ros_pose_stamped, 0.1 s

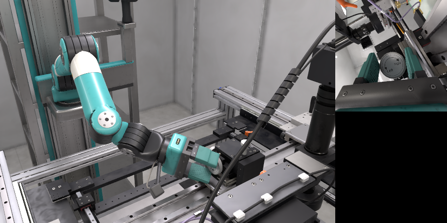R 916 18 1285, 71 65 -25, -33 0 -94, 53. Camera 1342 -365 1726, -75 48 -46, 54 84 -1
pose: {position: {x: 0.9164, y: 0.0179, z: 1.2852}, orientation: {x: -0.684, y: 0.398, z: -0.181, w: 0.584}}
gripper: {position: 0.0525}

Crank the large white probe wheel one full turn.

pose: {position: {x: 0.9152, y: 0.0189, z: 1.2858}, orientation: {x: -0.703, y: 0.504, z: -0.076, w: 0.496}}
gripper: {position: 0.0464}
